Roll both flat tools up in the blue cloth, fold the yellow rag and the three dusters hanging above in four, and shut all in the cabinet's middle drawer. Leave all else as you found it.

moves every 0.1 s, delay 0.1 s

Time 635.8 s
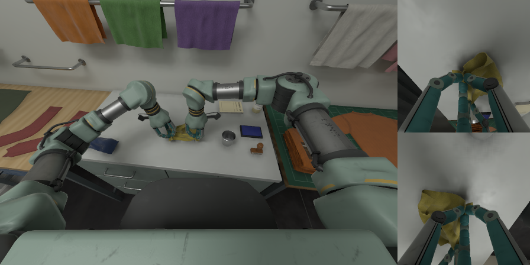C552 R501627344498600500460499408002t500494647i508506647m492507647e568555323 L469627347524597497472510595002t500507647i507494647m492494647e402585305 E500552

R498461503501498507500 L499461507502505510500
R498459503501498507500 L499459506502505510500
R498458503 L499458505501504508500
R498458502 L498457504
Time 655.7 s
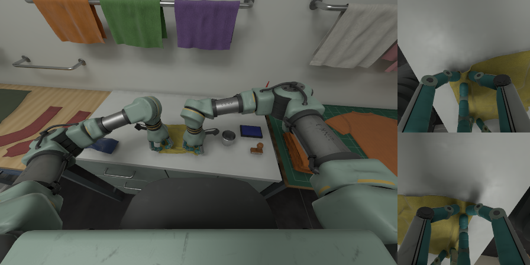C552 R496633328498600500464500407003t500486641i507504639m494503639e565559323 L459633333502600500476500597011t500517643i511494642m490494642e396583300 E500552

Lt500502502i503498503m497498503
Rt500489505i513509506 Lt500504503i504497504m496497504
Rt500493502m494504502 L501498499m496498503
Rt500495501i505504502 Li503498502m497498502
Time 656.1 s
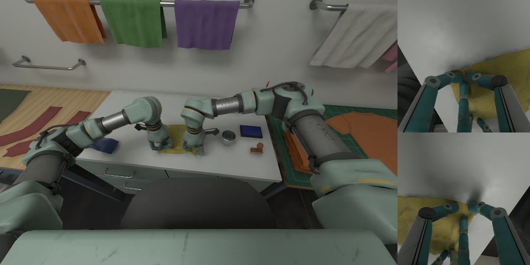C552 R496633328498600500464500407026t500480646i518510645m481510646e566558323 L459633333502600500476500597009t500515644i510494644m490494643e396583300 E500552

Ri505504502m498502501 Lt500502501m498499501
Rt500494501 Lt500502501i502499501m498499501
Ri505504502m497502501 Li502499501m498499501
R501498499i506504502 L501497499i502499501m498499501
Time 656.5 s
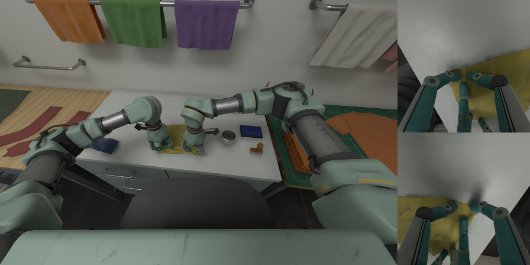C552 R496633329498600500464500407030t500476646i519511646m481511646e566558323 L459633333502600500476500597014t500517645i512493645m488493645e396583300 E500552

R501494499t500497501 L501492499500500501500t500502501i502499501
R501488499500500499500 L501486499i502499501
R501482499t500501500 L501479499500501502500t500505501i506497501m494496501
R501477501500498498500t500503500i498499500m501499500 L500476501500503502500t500506501i507496501m493496501
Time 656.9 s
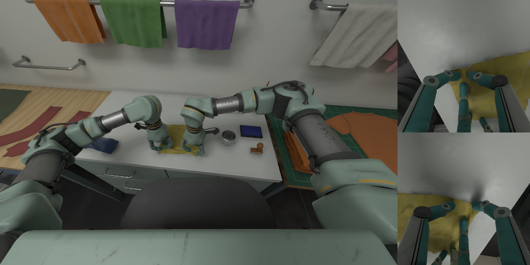C552 R499635329498600500463499407037t500473647i523514647m478513647e568561322 L461635334501600500478500597017t500518646i514492646m487492646e398585302 E500552

R501476504500494499500i497498499 L500476504500508501500
R501477510500490499500m501499499 L500478509500512500500
R501478516500488500500 L501480514500514500500
R501480521500487500500 L501482518500515500500
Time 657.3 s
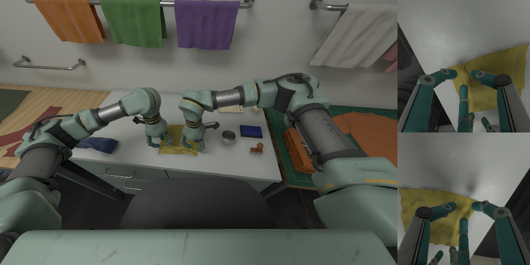C552 R496624331500600500470500404033t500476647i522513647m479512647e565550323 L458624334500600500485500599031t500524647i521488647m480488647e396575303 E500552

R502482525500487500500 L501484521500515500500
R502486526500487500500 L501487522500515500500
R502491526500487500500 L501490523501515500500
R502495524500487500500 L501493523501515500500
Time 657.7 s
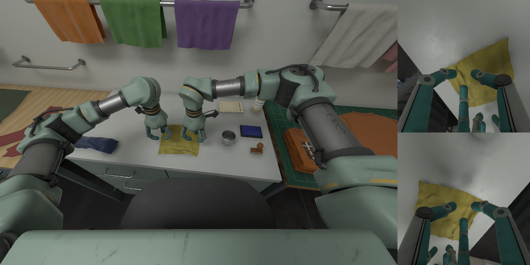C552 R499622339500600500483500401033t500476647i521513647m479512646e566550323 L461623342500600499503501600031t500524647i521488647m480488647e402576308 E500552

R502498522500487500500 L501497523501515500500
R501500522501487500500 L501500523500515500500e517511506
R501502521501487500500 L501502523500515500500
R501504520501487500500 L501505522500514500500
